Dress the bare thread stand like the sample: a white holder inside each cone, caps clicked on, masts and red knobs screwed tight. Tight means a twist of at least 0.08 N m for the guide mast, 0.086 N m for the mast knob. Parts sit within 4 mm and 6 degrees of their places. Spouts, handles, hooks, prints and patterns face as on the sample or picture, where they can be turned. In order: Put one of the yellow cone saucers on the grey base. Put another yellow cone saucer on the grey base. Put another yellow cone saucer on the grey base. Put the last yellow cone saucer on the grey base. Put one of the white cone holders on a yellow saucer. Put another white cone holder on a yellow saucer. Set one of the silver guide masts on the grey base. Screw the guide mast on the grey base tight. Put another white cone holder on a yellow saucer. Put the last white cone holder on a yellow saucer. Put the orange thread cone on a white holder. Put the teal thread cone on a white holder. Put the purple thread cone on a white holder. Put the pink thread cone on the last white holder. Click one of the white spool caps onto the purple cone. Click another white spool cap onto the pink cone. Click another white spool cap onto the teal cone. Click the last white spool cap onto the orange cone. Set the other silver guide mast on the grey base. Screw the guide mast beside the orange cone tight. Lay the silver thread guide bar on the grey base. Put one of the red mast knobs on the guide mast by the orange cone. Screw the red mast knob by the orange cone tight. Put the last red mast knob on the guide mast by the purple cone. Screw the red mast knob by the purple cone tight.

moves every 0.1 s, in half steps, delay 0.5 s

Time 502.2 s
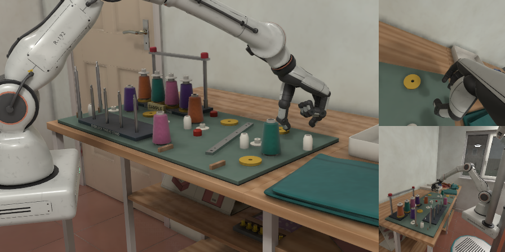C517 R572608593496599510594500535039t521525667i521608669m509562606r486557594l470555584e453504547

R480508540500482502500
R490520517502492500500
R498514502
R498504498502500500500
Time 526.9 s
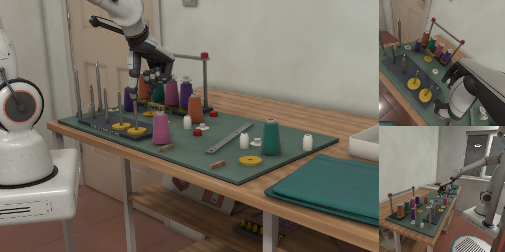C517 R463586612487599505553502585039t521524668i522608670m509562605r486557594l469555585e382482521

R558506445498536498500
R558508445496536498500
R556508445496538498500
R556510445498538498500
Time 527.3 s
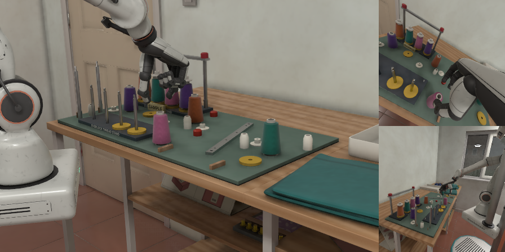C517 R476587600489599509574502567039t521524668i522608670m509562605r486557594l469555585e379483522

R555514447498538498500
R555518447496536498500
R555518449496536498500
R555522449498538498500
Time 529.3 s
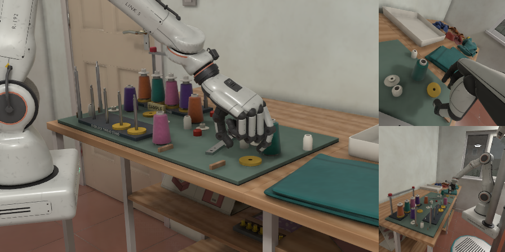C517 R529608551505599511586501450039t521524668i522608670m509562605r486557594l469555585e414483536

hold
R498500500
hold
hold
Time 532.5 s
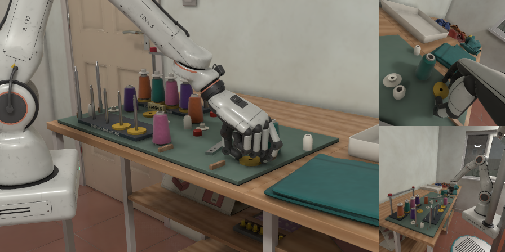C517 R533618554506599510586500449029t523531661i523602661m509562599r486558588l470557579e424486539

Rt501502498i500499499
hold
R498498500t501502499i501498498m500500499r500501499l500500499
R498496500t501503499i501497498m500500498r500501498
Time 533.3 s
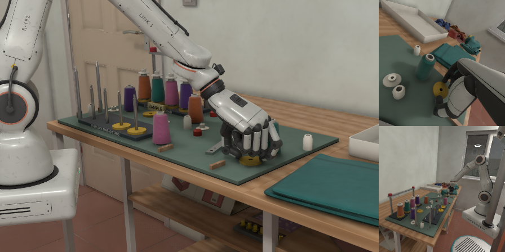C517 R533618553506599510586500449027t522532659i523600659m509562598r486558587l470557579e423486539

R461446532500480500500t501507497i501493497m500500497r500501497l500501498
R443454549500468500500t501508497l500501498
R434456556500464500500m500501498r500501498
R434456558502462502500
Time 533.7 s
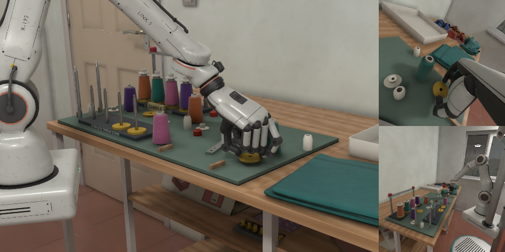C517 R533614554506599510586500450028t522532658i523600658m509563594r486559584l469558576e419484538

R434458560502462502500
R434458560502462502500
R434458558502462502500
R434456558502462502500
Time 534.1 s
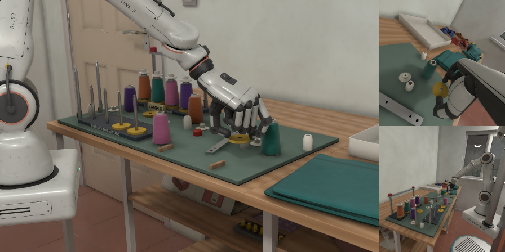C517 R525604560505599511592499462029t522532658i523600657m509563591r486560581l469559574e408482536

R432458562502462502500
R432458562502462502500
R432462562502462504500
R432468562502462504500
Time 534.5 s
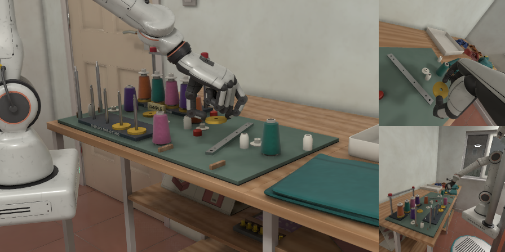C517 R511595573503599511599499489029t522532658i523600657m509564590r486561580l469559573e393481530

R430474563504462504500
R428480563504462504500
R427486565502462502500
R427492567502464502500
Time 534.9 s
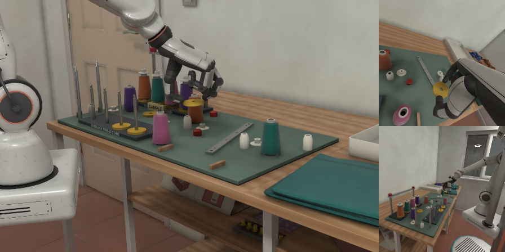C517 R497586586500599510599498516029t522532658i523600657m509564590r486561580l469559573e381482524

R427496567504464504500
R427500565502462504500
R425500567502462504500
R425500567504464504500
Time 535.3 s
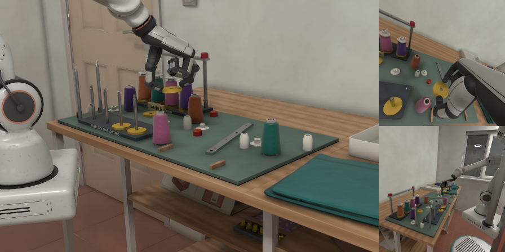C517 R482580599496599510591499542029t522532658i523600657m509564590r486561580l469559573e376484518

R425500567504464502500
R425500567502462502500
R425498567502462502500
R427498567504464504500
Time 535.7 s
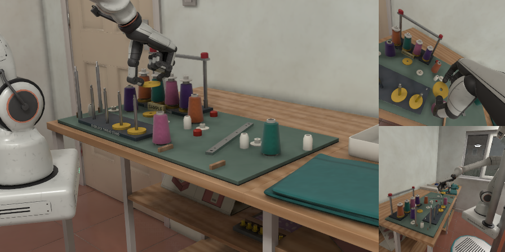C517 R466579614494600508576500565029t522532658i523600657m509564590r486561580l469559573e378484515

R425500567504464504500
R425500567502464502500
R425500565502464502500
R425500565504464504500
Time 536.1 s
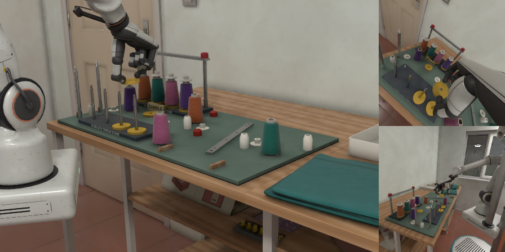C517 R450579628492600505555500584029t522532658i523600657m509564590r486561580l469559573e383483515

R427500565504464504500
R432504560502466502500
R454516540502478502500
R476526520502488504500
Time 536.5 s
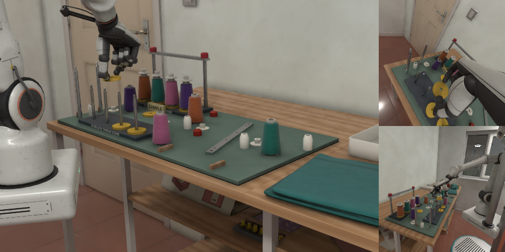C517 R434579643491600502530501595029t522532658i523600657m509564590r486561580l469559573e390482522

R493520505
R498508502
hold
R500500498502500500500
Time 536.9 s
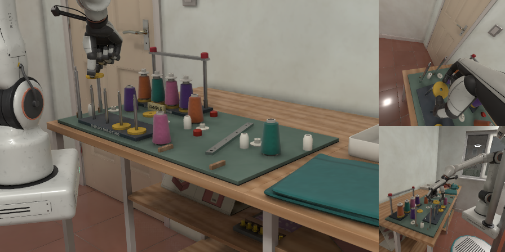C517 R419579657490600499504501600029t522532658i523600657m509564590r486561580l469559573e395481532

hold
hold
hold
hold
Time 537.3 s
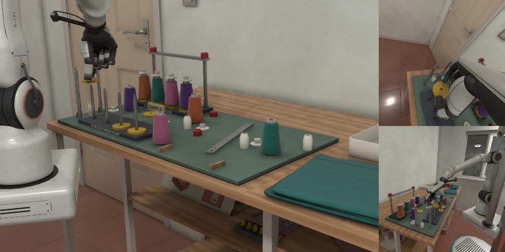C517 R416583660489599499498501600029t522532658i523600657m509564590r486561580l469559573e397481537

hold
hold
R502498498
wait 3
R502508498496500500500
R502520498492500499500
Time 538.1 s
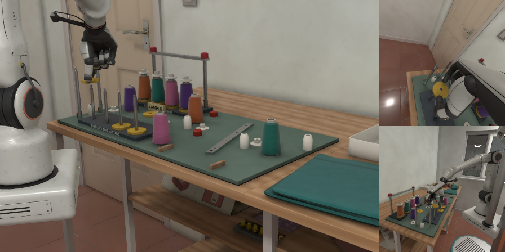C517 R416583660489599500498500600029t522532658i523600657m509564590r486561580l469559573e397481536

R502526500
R500530498
R500546496
R500562498
R500570498t502509497i501494498m500500499r499501499l500500499
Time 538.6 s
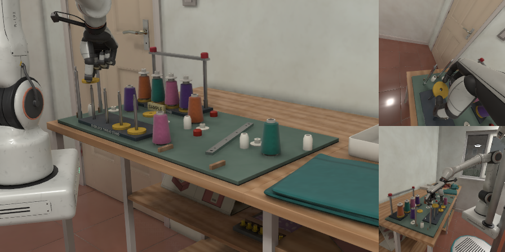C517 R416584660489599499498501600029t522532658i523600657m509564590r486561580l469559573e397481537

R500570498
R500568498
R500564498
R500548498
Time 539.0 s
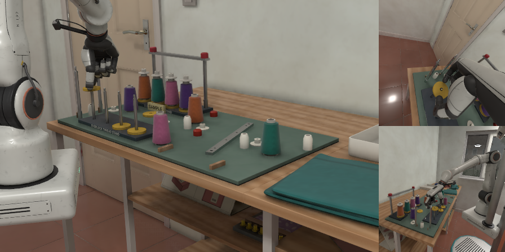C517 R416592659489599496498504600029t522532658i523600657m509564590r486561580l469559573e399481541

R500530498
R500512498
hold
hold
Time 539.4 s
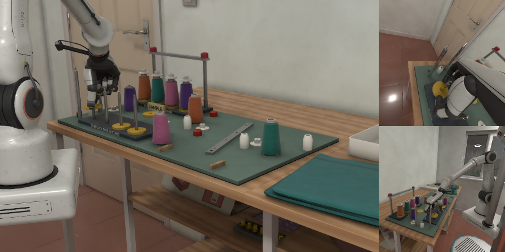C517 R416607659489599496498504600029t523532657i523600657m509564589r485561580l468560572e401483549

hold
hold
R500498500
hold
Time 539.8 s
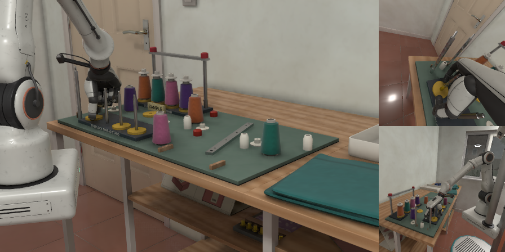C517 R417615659489599496498504600029t523532657i523600657m509564589r485561579l468560572e403484554

R498498500
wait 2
R500494500t501506498i501495499
R500492500t500502499i500498499
R500490500t500499501i500501501
R500488500t499500501i499502503
R500488500t500499503i499503505
R500490498t500497506i499503506
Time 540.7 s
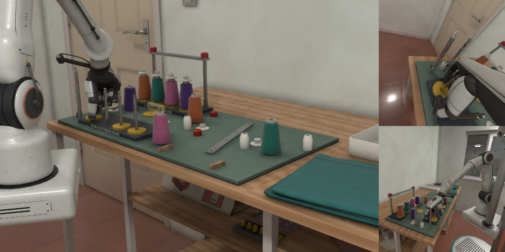C517 R416615659489599496498504600029t523532657i523600657m509564589r485561579l468560572e403484554

Rt498495509i499504508m500499504r500499502l500499502
Rt498496507i499504507m500499508r500500505l501497507
Rt496498504i500503504m500499508r500498506l501498505
R500498498t498499501m500500509r501495506l501498507
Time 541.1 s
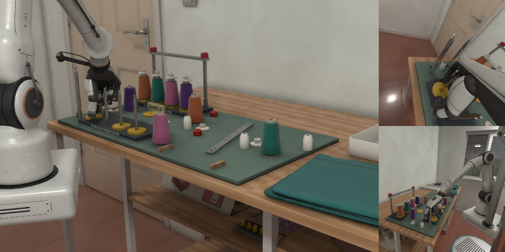C517 R416613660489599496498504600030t523531658i523601659m509564589r485561579l468560572e403484553

R500494498t501499500i500501500m500499508r500497506l501499506
R500478498m500499506r500498505l501499505
R500456498m500499503
R500432498m500500502r500500503l501500501
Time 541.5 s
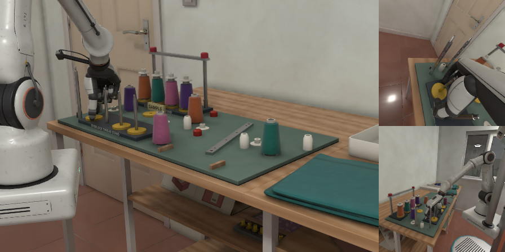C517 R416612660489599496498504600037t521526667i521607668m509563593r485560582l468558575e402484552

R500416498l501500501
R504412498498504500500r500501502
R510420501498512500500
R524450506500528502500
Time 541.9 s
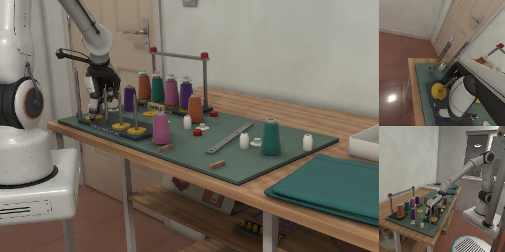C517 R416609660489599496498504600039t521525668i521608670m509562604r486556591l469556583e401483549

R537480512500542500500
R541502512500546500500
R537508512500544500500
R535512509500542498500
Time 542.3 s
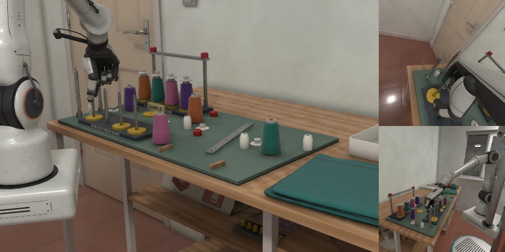C517 R417592660489599497501503600039t521525668i521608670m509562606r486557593l470556585e398481540

R533512509502540496500
R533512509502540498500
R533512509500540498500
R535512509500542498500
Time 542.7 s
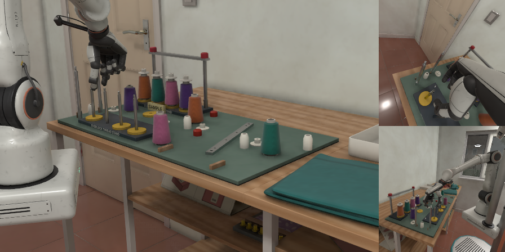C517 R423588662488599500526503596039t521525668i521608669m509562606r486557594l470556585e398481539

R537514512500546496500
R541518512500552496500
R545522514500558496500
R549526517500562498500
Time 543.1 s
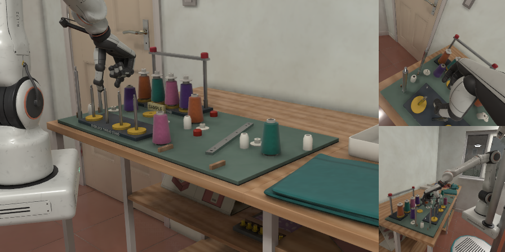C517 R431590665488599505554503584039t521525668i521608669m509562606r486557594l470556585e398481542

R551530517500566498500
R549532517500568496500
R547534517498568496500
R547538517498568498500
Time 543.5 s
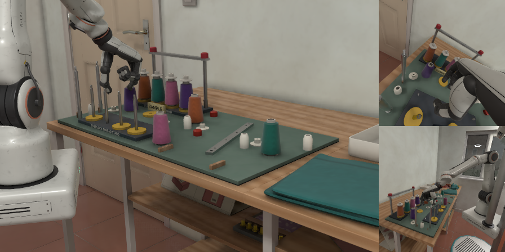C517 R439593667491599508580502560039t521525668i521608669m509562606r486557594l470556585e399483548

R537540514498554498500
R521540508498530498500
R508530501500512498500
R504516498
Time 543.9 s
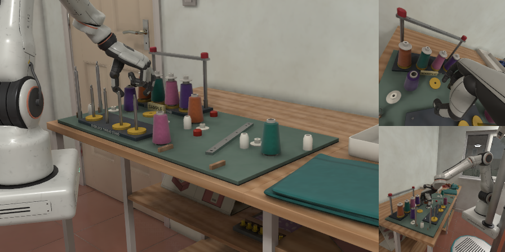C517 R450599672497599513599501516039t521525668i521608669m509562606r486557594l470556585e402487563

R500504498500502500500
hold
hold
hold
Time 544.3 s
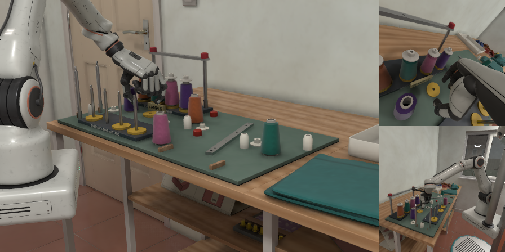C517 R458607675502599512598500478039t521525668i521608669m509562606r486557594l470556585e405496579

R506508505
R513520509498500500500
R515526512
R513526511500500498500
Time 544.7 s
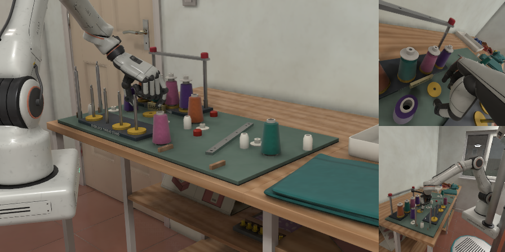C517 R459609675503599512597500475039t521525668i521608669m509562606r486557594l470556585e405497581

R507522507
R504518502
R502510498
R500506496
hold
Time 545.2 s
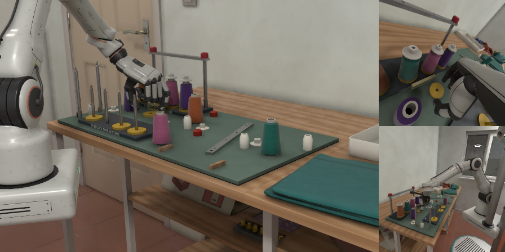C517 R461613677503599511597500475039t521525668i521608669m509562606r486557594l470556585e406499584

hold
R500512498t501504492i501494490
R500520498t503511487i502489487
R500520496t503512489i502489490
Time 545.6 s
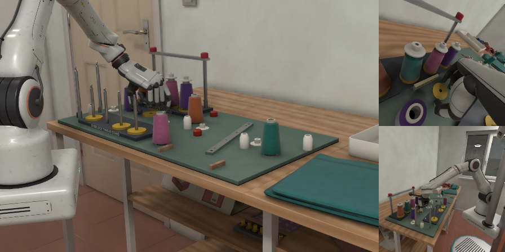C517 R462616678503599511597500476039t521525668i521608669m509562606r486557594l470556585e407501587

R500508496t501505498i500502501
Rt498498504i500499502m500500498r500500499l500500499
R500502498i500498502m500500496r500501496l500500497
R498500498m500499495r500500496l501500496
